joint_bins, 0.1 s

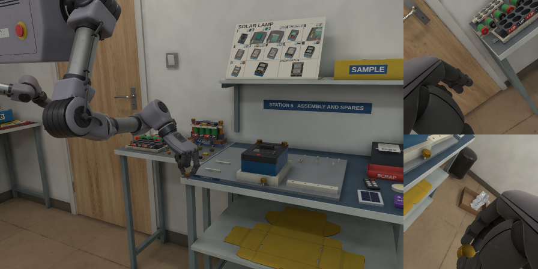R joints -38 9 121 -30 -86 98, 180 -410 95, 0 0 -100, 1 -100 0, 14, tips 15 32 124, 22 61 126, 5 61 125, -12 43 56, -28 40 51. L joints -53 51 136 0 -46 51, 275 360 178, 0 0 -100, -100 0 0, 96, tips 15 12 123, 26 -105 124, 5 -106 125, -16 -106 122, -40 -102 103. Torso joints 569. Base. Camera -634 -919 451, 85 47 -23, 48 -88 -3

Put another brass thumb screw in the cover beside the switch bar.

138 135 125 134 123 122 2 128 128 128 128 128 128 128 128 128 128 128 128 128 128 128 127 129 128 127 129 130 255 128 128 128 128 128 128 128 128 128 128 128 128 128 128 128 128 128 128 128
